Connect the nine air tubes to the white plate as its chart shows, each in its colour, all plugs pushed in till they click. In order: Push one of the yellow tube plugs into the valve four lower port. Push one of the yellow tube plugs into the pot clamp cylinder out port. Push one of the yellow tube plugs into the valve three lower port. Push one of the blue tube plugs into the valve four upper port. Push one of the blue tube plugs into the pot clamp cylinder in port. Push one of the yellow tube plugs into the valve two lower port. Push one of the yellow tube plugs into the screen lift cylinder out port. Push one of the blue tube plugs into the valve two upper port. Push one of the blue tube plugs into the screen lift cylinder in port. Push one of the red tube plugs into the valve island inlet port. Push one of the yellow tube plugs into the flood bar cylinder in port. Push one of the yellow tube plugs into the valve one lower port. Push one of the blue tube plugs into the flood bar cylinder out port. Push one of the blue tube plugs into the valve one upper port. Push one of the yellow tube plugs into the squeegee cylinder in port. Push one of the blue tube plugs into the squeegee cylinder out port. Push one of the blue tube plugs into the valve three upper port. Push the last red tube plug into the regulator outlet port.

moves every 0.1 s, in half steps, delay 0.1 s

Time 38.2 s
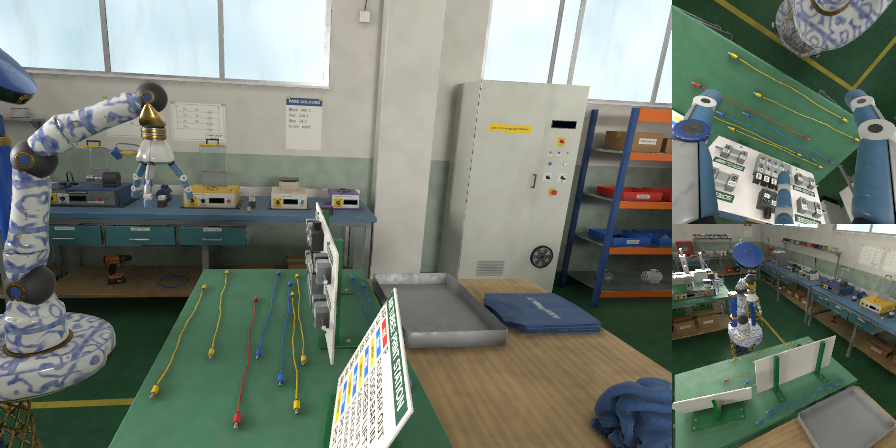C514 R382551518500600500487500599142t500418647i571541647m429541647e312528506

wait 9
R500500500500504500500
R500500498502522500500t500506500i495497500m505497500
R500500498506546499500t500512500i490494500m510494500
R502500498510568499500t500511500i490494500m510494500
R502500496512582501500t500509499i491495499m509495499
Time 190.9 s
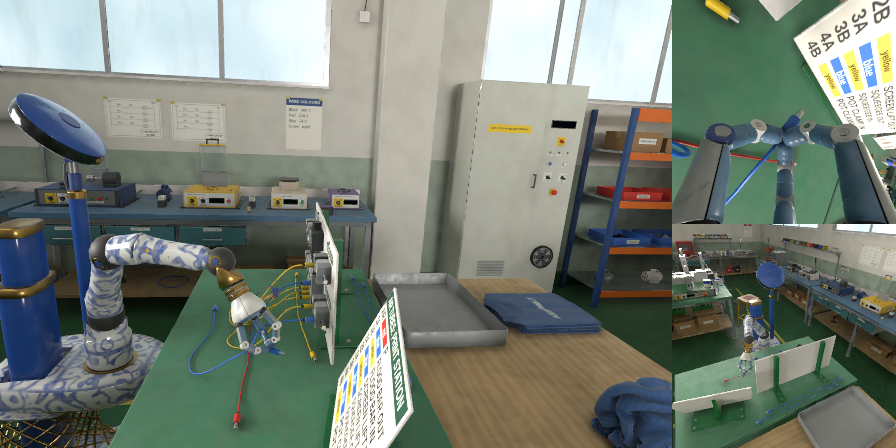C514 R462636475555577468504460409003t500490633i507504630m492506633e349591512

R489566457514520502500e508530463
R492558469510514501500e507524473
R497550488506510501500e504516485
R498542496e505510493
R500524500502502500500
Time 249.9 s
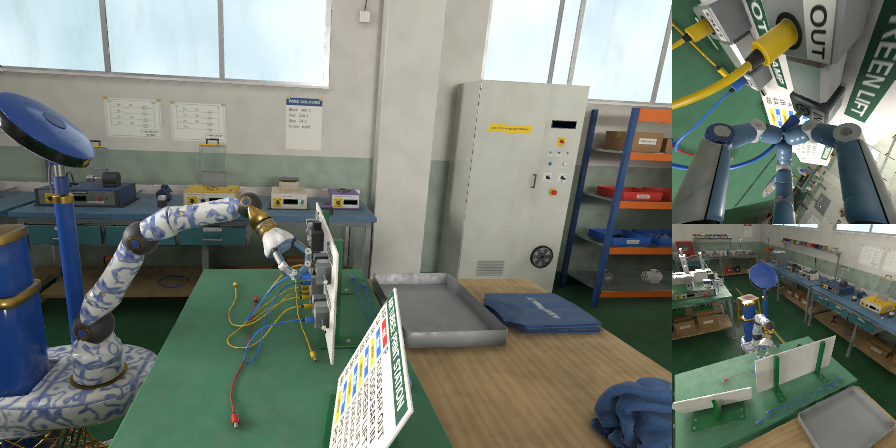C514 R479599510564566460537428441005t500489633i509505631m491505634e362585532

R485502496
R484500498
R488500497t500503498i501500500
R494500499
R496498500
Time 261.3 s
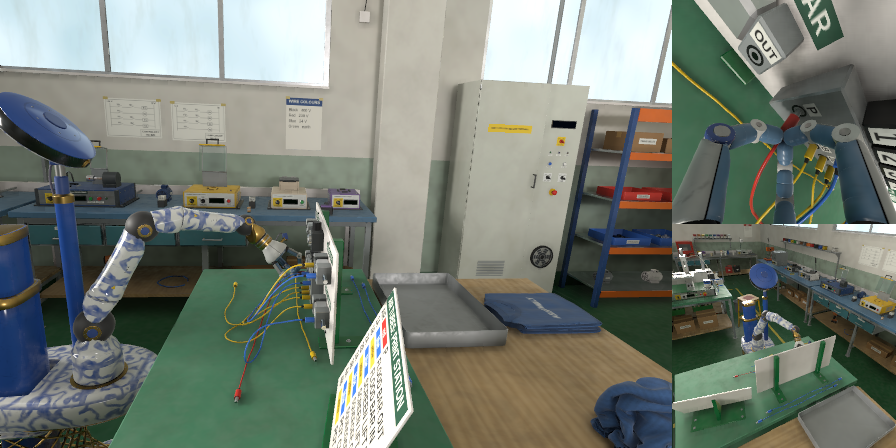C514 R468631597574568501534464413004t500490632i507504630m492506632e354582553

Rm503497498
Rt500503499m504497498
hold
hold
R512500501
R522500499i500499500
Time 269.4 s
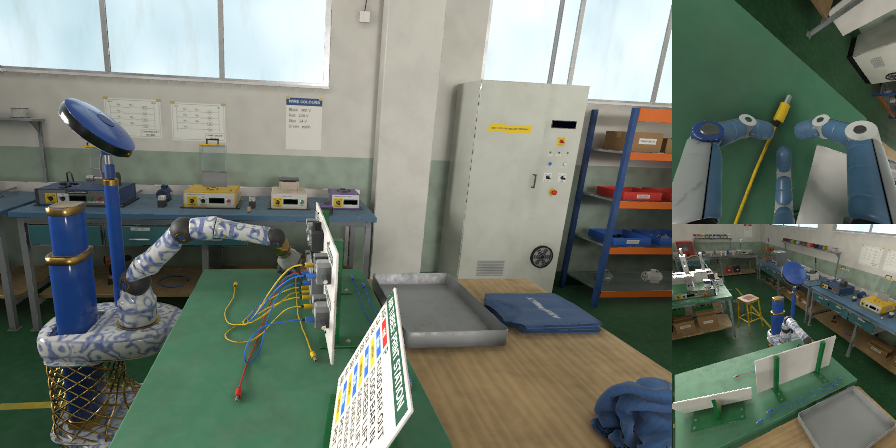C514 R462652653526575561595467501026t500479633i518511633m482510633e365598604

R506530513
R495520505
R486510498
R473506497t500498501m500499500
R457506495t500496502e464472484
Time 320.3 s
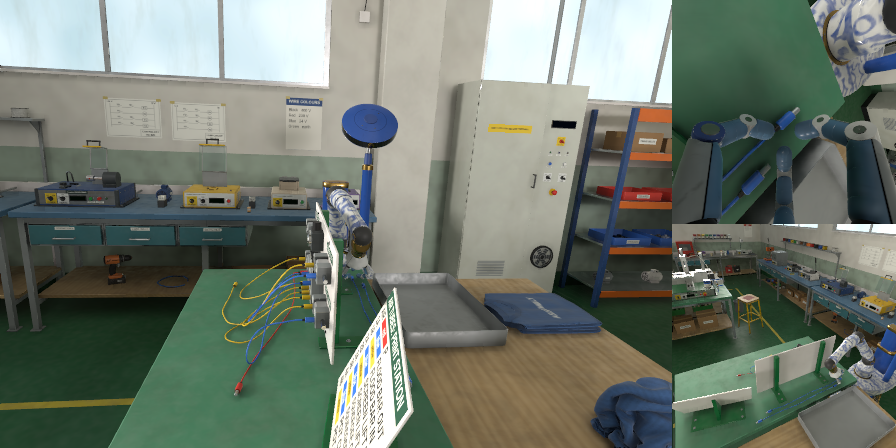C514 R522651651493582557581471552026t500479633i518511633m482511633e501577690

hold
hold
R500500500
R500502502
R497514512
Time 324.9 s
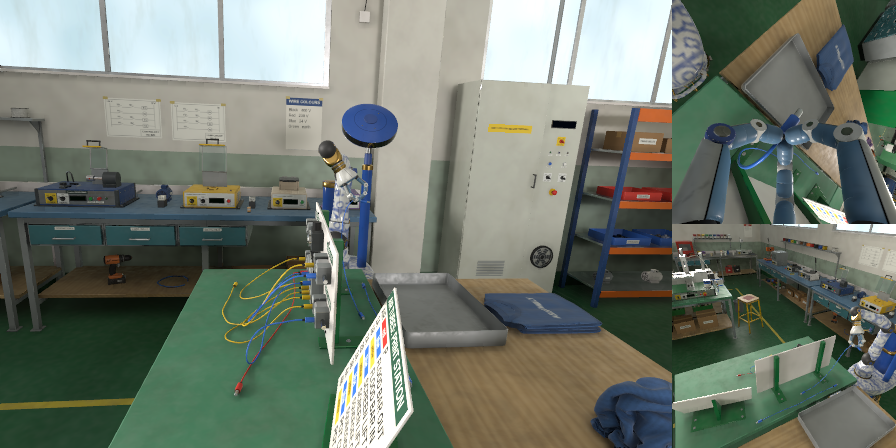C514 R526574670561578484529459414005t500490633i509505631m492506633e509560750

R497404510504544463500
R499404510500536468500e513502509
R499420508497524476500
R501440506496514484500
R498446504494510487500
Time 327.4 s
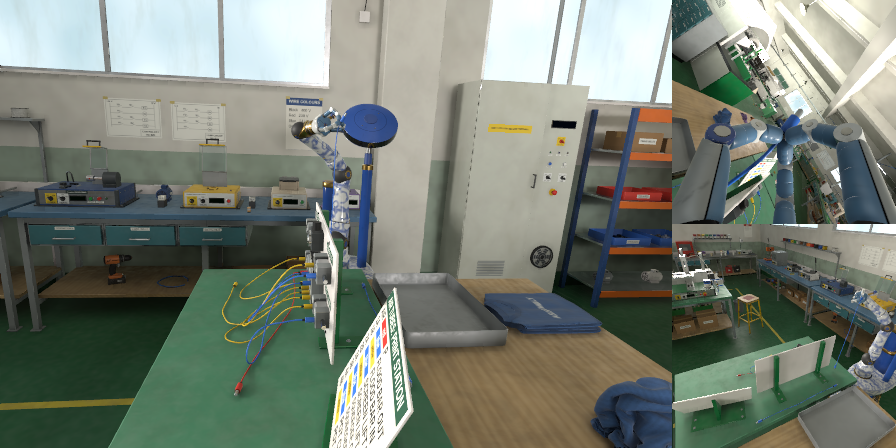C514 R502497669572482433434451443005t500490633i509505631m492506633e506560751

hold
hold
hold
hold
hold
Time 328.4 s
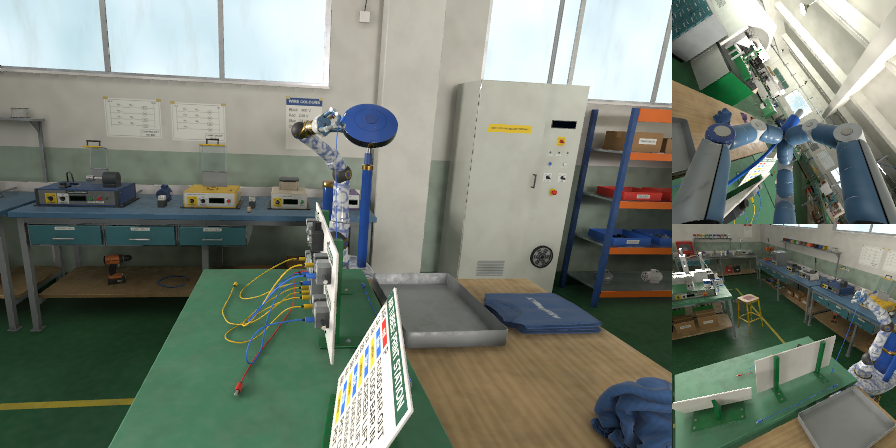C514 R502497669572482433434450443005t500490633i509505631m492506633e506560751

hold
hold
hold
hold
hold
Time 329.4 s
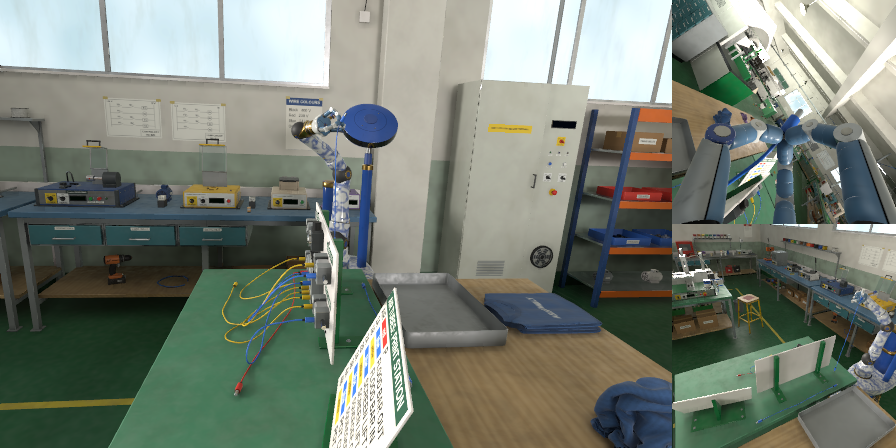C514 R502497669572482433434450443005t500490633i509505631m492506633e506560751

hold
hold
hold
hold
hold
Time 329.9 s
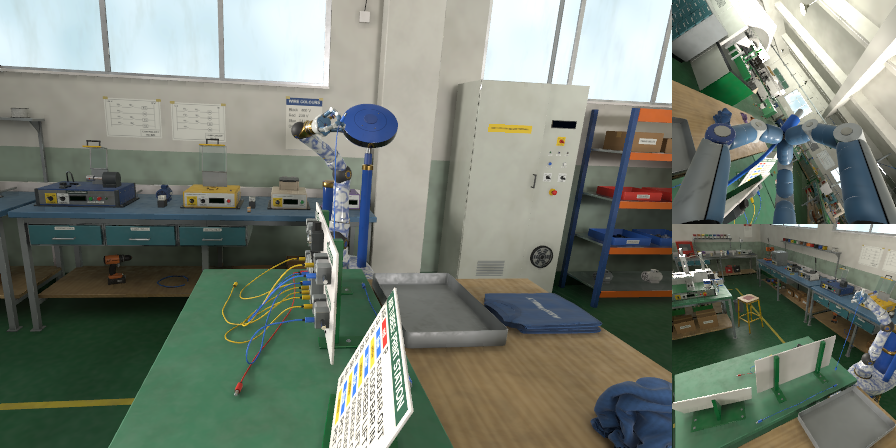C514 R502497669572482433434450443005t500490633i509505631m492506633e506560751

hold
hold
hold
hold
hold
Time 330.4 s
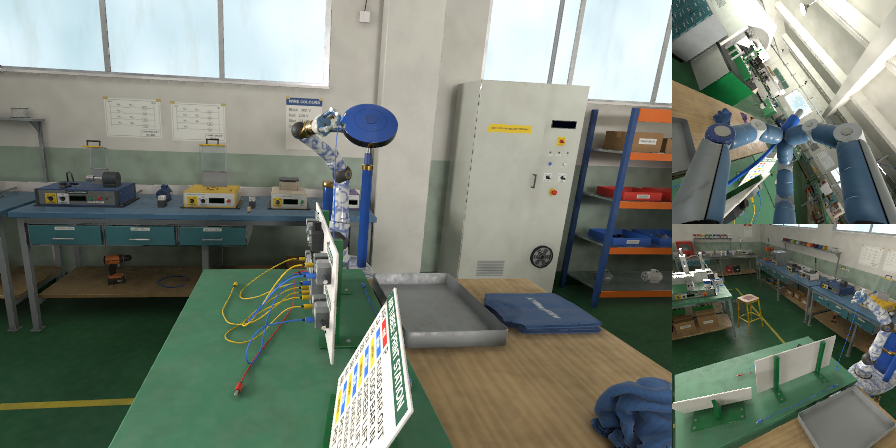C514 R502497669572482433434450443005t500490633i509505631m492506633e506560751

hold
hold
hold
hold
B500498500
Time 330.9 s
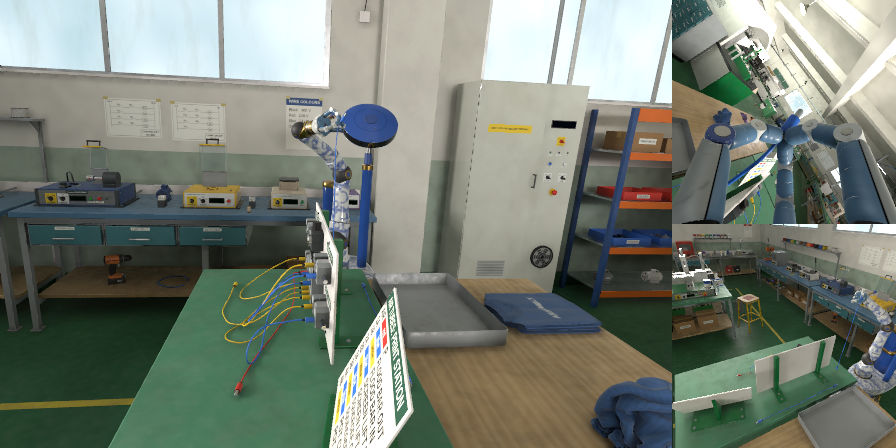C514 R502497669572482433434450443005t500490633i509505631m492506633e506560751

B499494500
B499489501
B499484501
B499479501
B498475501
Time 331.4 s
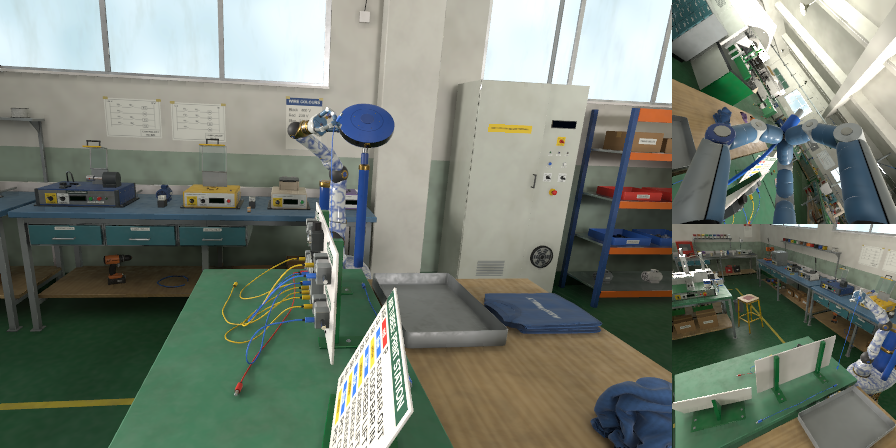C514 R497497668572482433435450443005t500490633i509505631m492506633e502560751

B497471501
B497467502
B497462502
B497458502
B497456502
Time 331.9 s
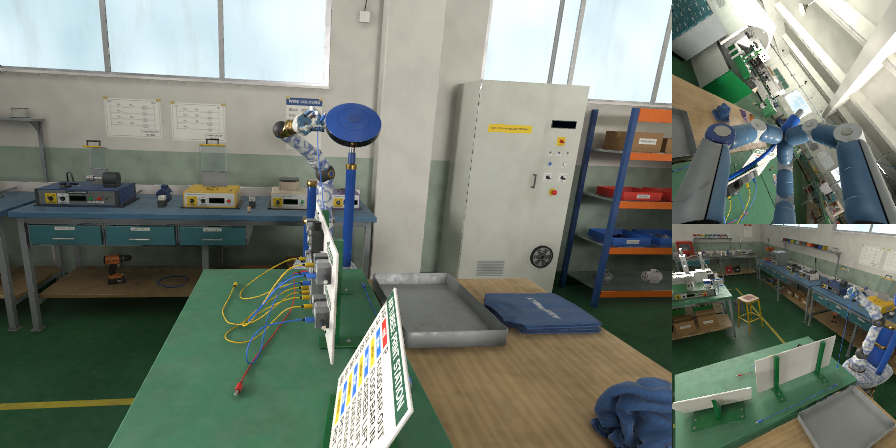C514 R482497668573482434435450442005t500490633i509505631m492506633e485560751

B496454503
B496450503
B496446503
B496445502
B495444503
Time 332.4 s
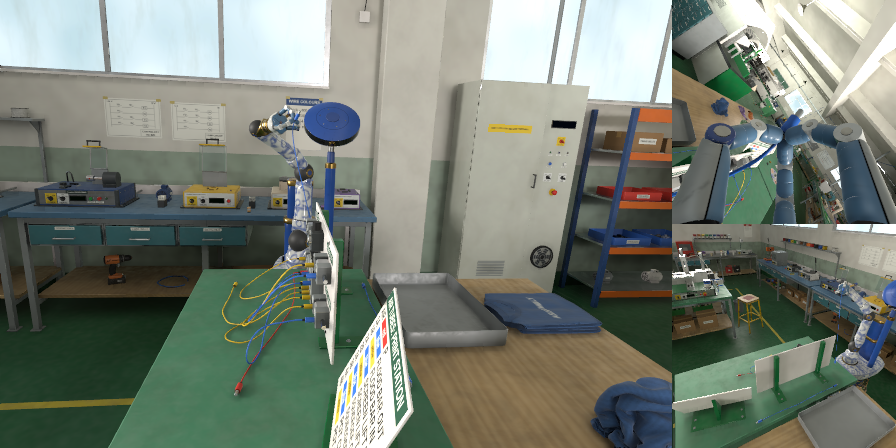C514 R454497668573482434435451442005t500490633i509505631m492506633e460560751

B495443503
B495441503
B496442503
B496441503
B495441503
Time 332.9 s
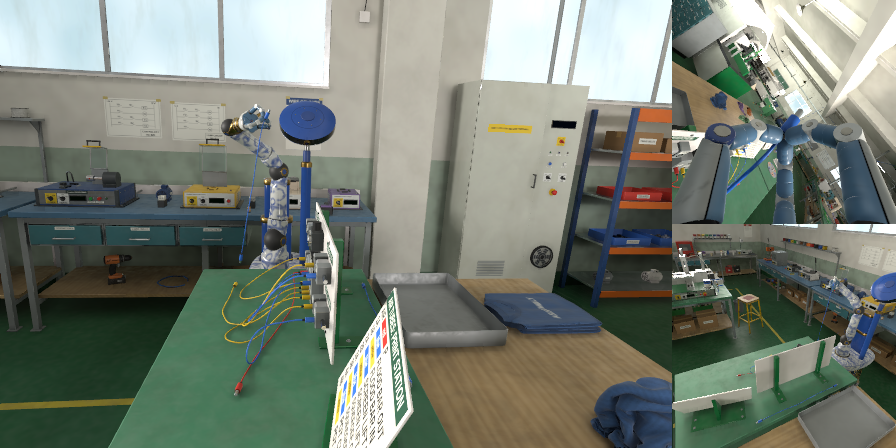C514 R424497667574482435436450441005t500490633i509505631m492506633e429560750

B495442503
B496444503
B496444503
B495446503
B496450502
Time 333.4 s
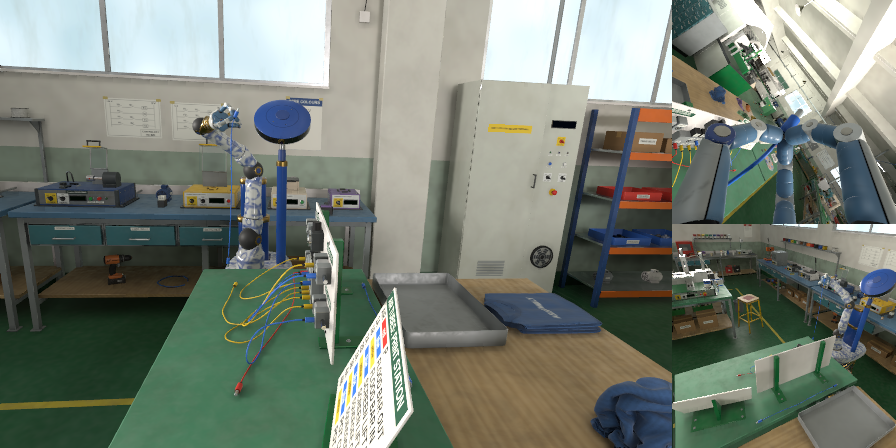C514 R394497666575482436437451440005t500490633i509505631m492506633e398560749

B496452502
B496454502
B497457502
B497461502
B497465502
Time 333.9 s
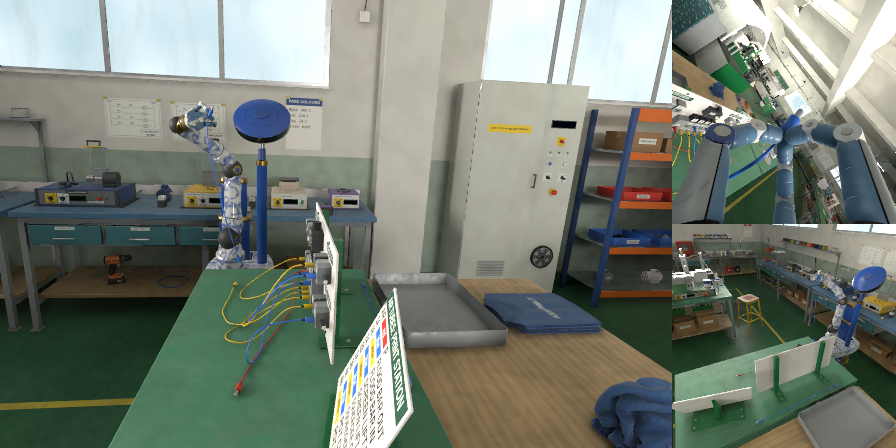C514 R371497665575482437437450440005t500490633i509505631m492506633e373560748

B497469502
B498473501
B499477501
B499482501
B499487501
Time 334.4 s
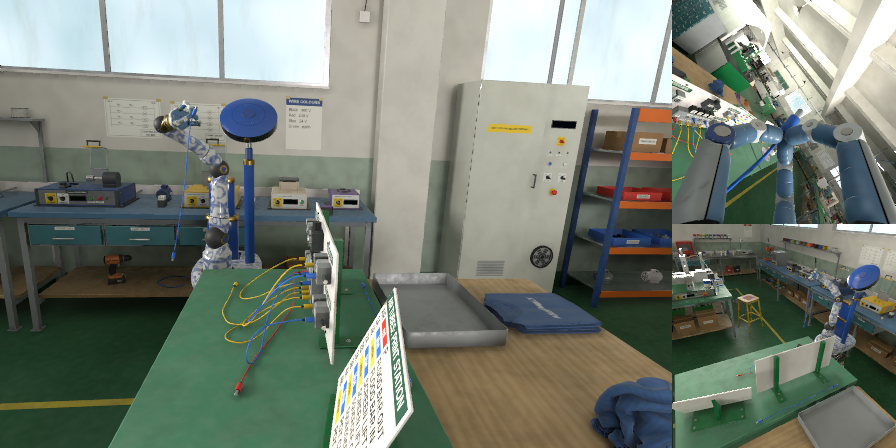C514 R356497664576482437438451440005t500490633i509505631m492506633e357560747

B499492501
B500496500
B500497504
B500494512
B500488521
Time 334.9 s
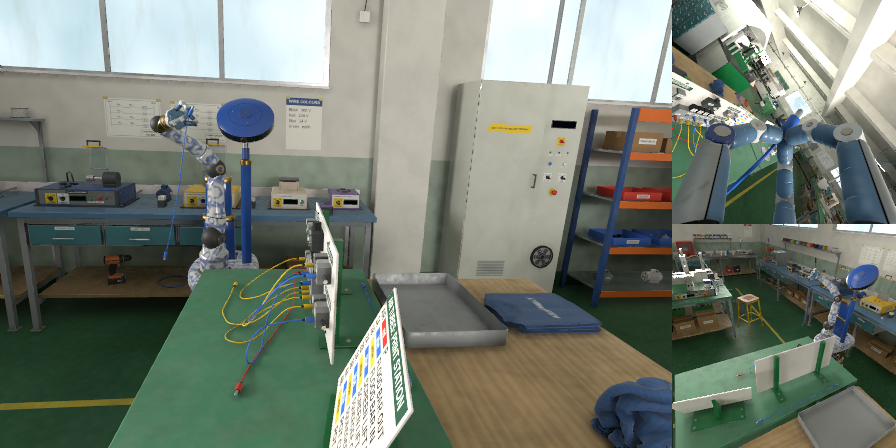C514 R354497664576482438438450439005t500490633i509505631m492506633e353560747

B500483530
B501478539
B501474547
B502469555
B502465562
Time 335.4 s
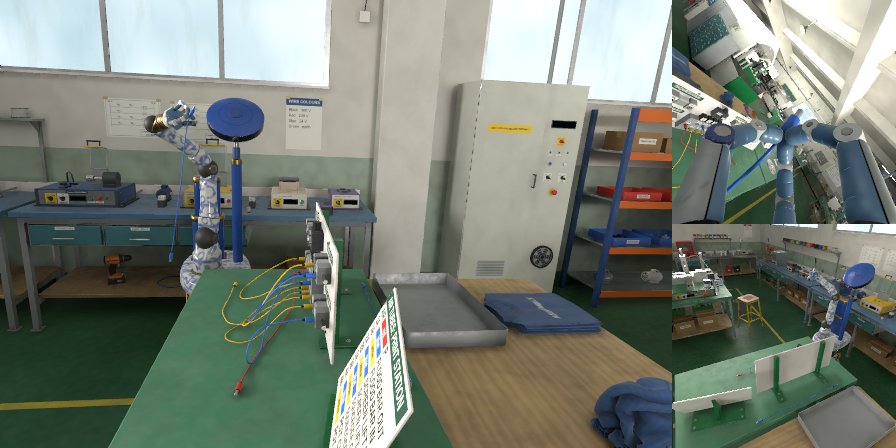C514 R355497663584482449447451431005t500490633i509505631m492506633e344560746

B502462568
B502459573
B503457577
B504454581
B504454582
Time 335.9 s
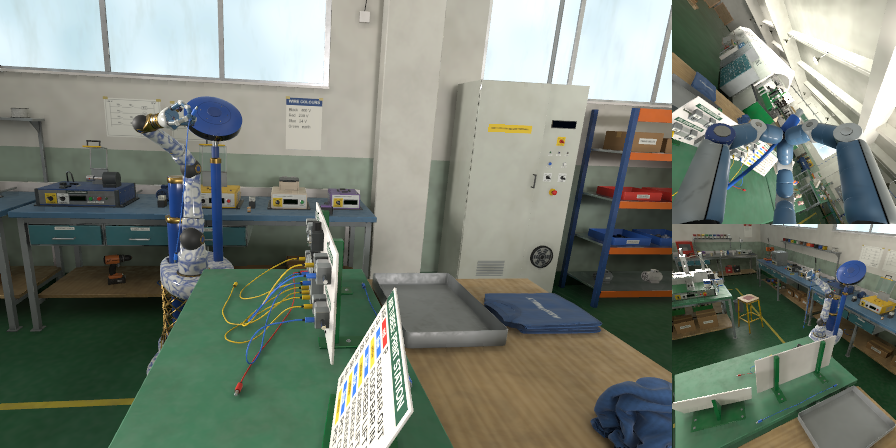C514 R357497663594482473467450420005t500490633i509505631m492506633e326560739

B503454582
B503453583
B503453582
B504455580
B503458576
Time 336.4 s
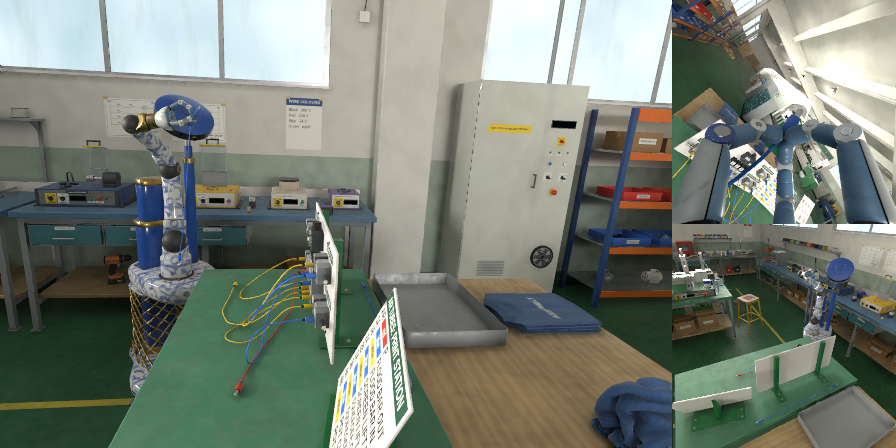C514 R360497662598482502493451413005t500490633i509505631m492506633e307560726

B503459572
B502463566
B502466561
B501470554
B501474545
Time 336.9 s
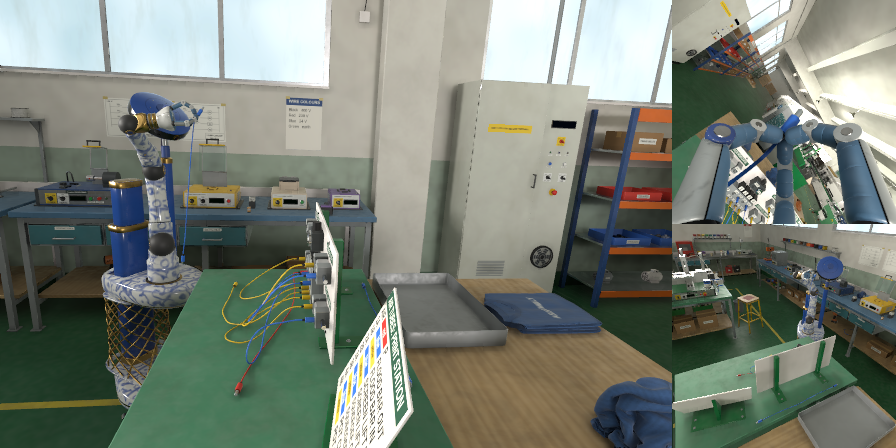C514 R362497662595482527515450414005t500490633i509505631m492506633e295560710

B501478537
B501483529
B500490519
B500495510
hold
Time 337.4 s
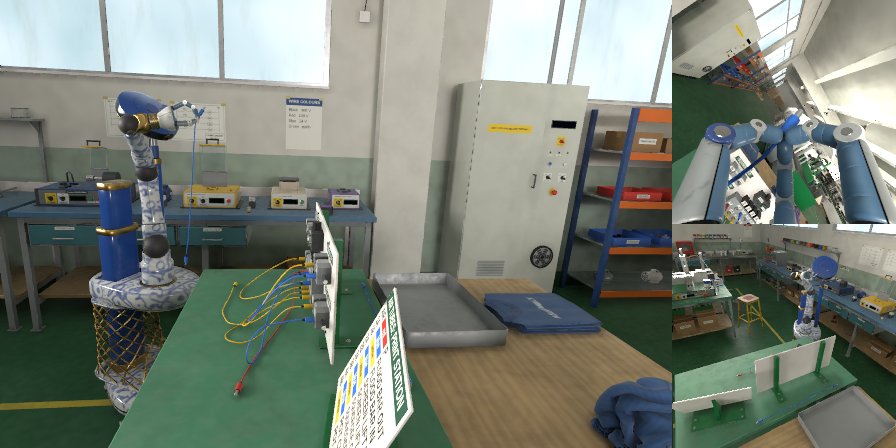C514 R364497663591482537524451417005t500490633i509505631m492506633e290560701

B500499502
B500498503
B500497505
B500496506
B500496508
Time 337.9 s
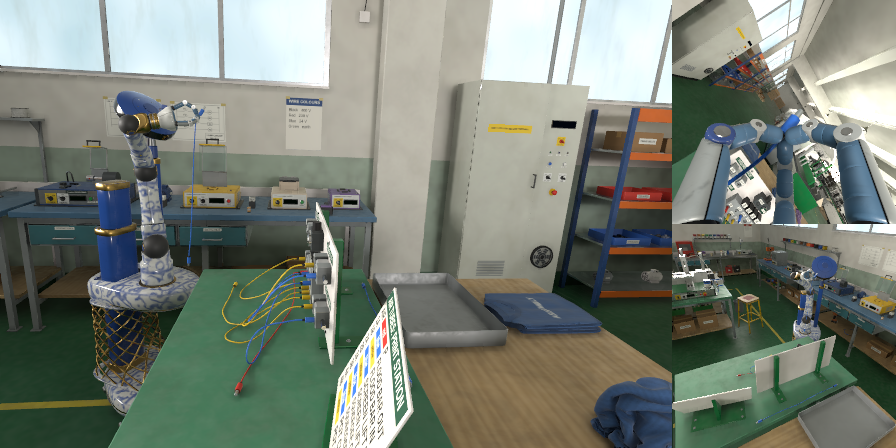C514 R364497663590482538525451417005t500490633i509505631m492506633e290560700

B500495510
B500494511
B500493512
B500492514
B500491515
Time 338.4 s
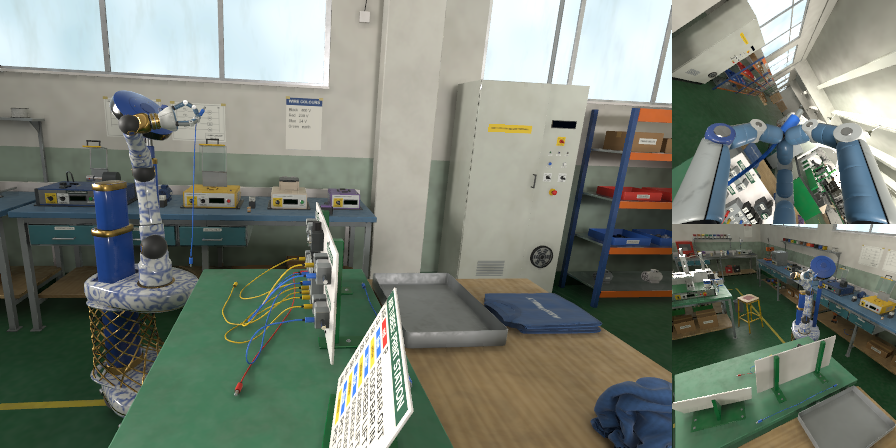C514 R364497663589482542529450418005t500490633i509505631m492506633e289560698

B500491516
B500491517
B500490517
B500490518
B500490518
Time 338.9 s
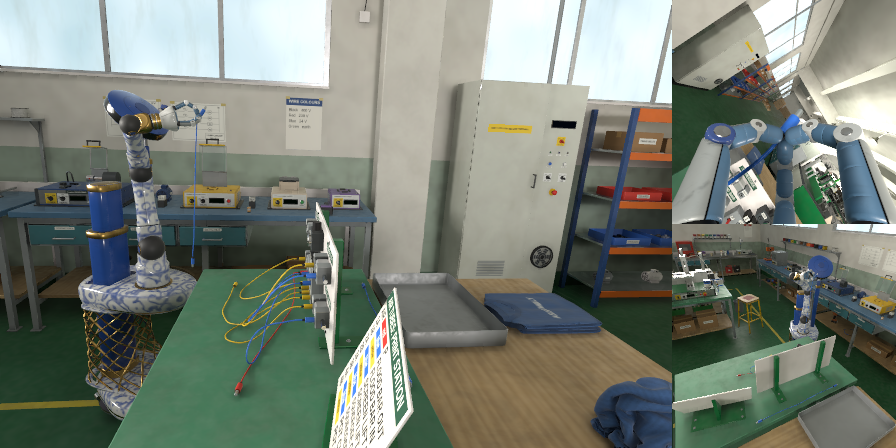C514 R365497663586482547534450420005t500490633i509505631m492506633e287560693

B501490518
B501490518
B500490517
B500490517
B500491516
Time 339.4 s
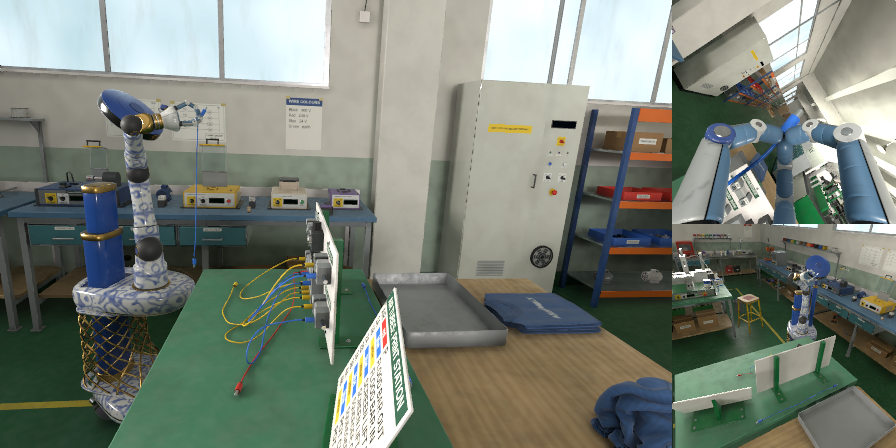C514 R365497663583482553539450422005t500490633i509505631m492506633e286560689

B500491516
B500492515
B500492514
B500493512
B500493511
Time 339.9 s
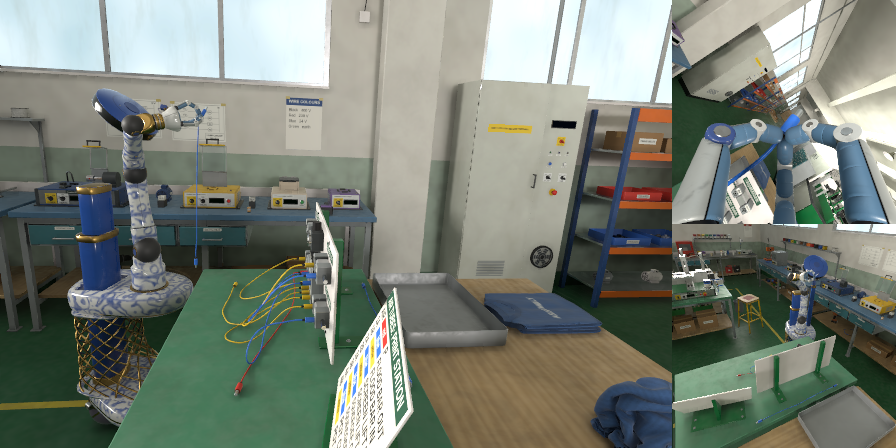C514 R366497664580482558543450425005t500490633i509505631m492506633e285560684

B500494510
B500496508
B500497506
B500497505
B500498504
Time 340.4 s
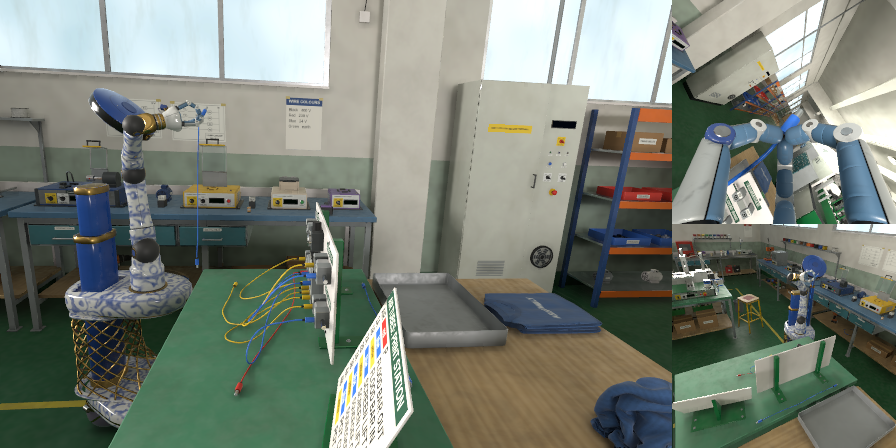C514 R366497664578482560545450426005t500490633i509505631m492506633e285560682

hold
hold
hold
B500499501
B500498502
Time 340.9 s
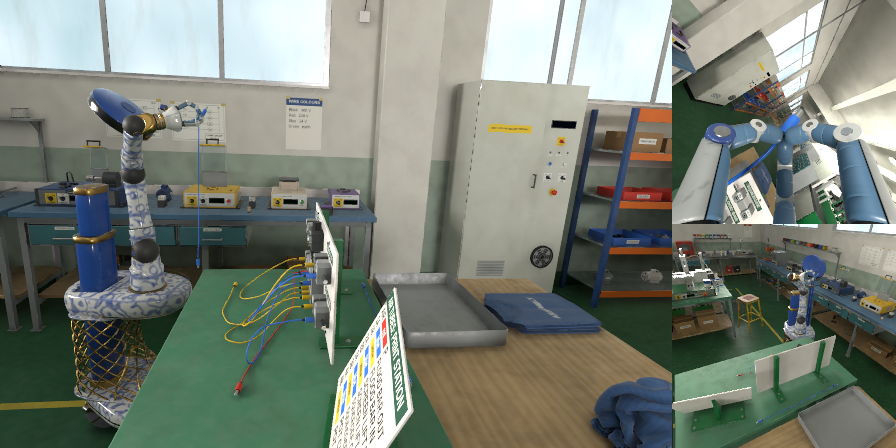C514 R366497664578482560546450426005t500490633i509505631m492506633e285560681

B500498503
B500498503
B500498504
B500498504
B500498505
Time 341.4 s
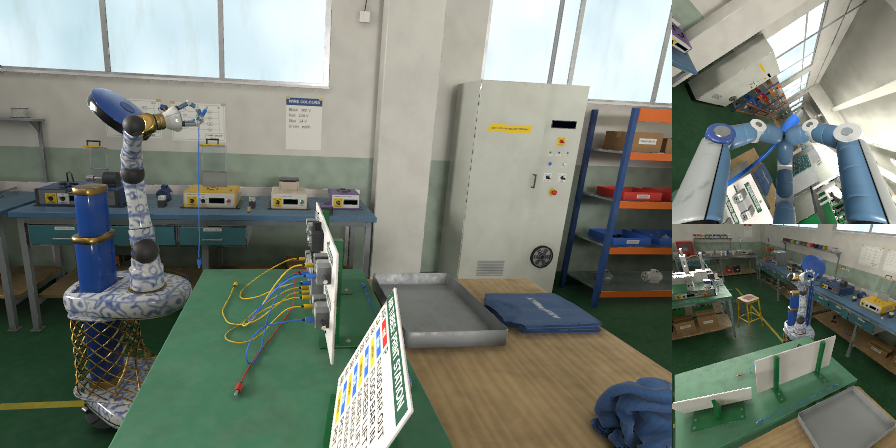C514 R366497664577482561547451427005t500490633i509505631m492506633e285560680

B500497505
B500496506
B500496506
B500497507
B500496507
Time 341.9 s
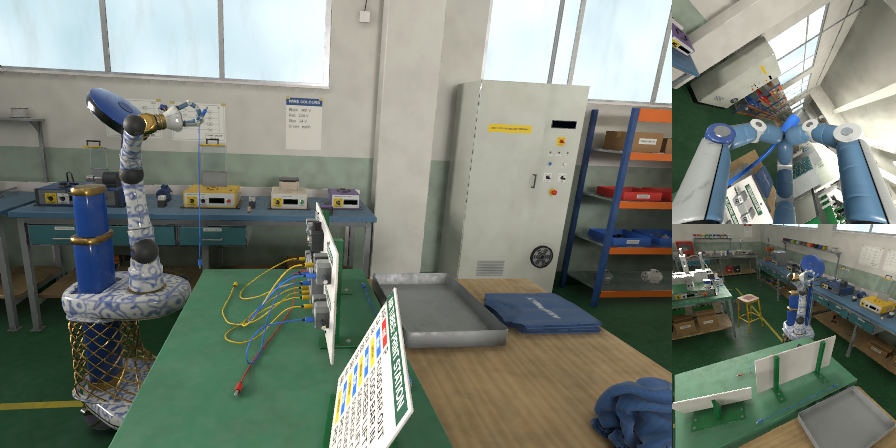C514 R366497664576482563548451428005t500490633i509505631m492506633e285560679

B500496508
B500495508
B500495508
B500495508
B500496508
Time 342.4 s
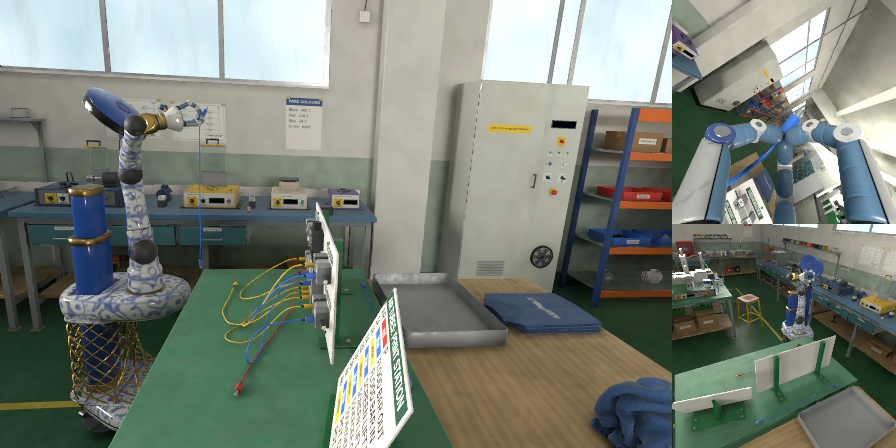C514 R366497664574482565550451429005t500490633i509505631m492506633e284560677

B500495509
B500495509
B500495509
B500495509
B500495510
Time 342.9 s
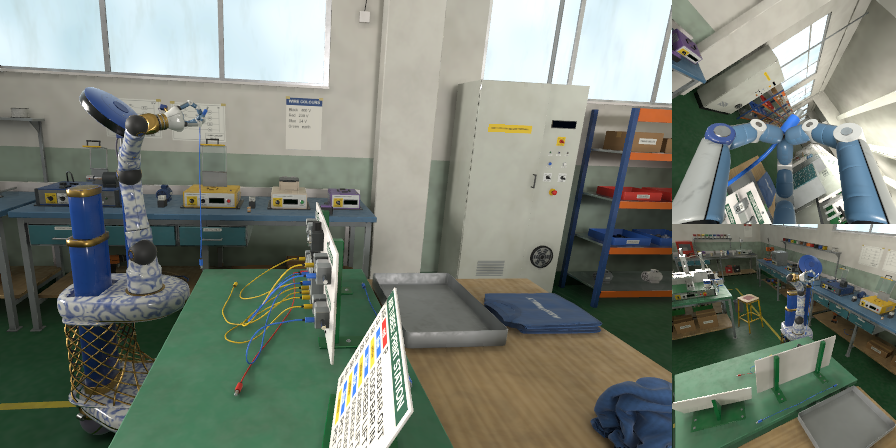C514 R367497665571482568553450431005t500490633i509505631m492506633e284560674

B500495509
B500495509
B500495509
B500495509
B500495508
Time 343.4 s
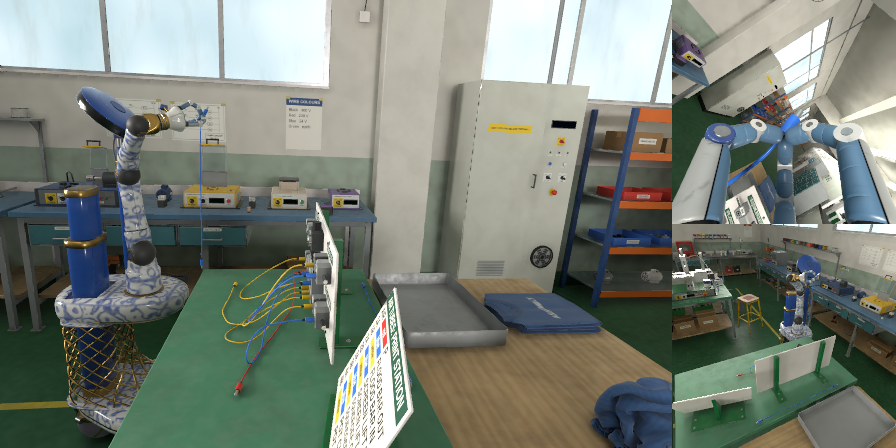C514 R367497665569482570555450433005t500490633i509505631m492506633e284560672

B500495508
B500495508
B500496508
B500496507
B500496507
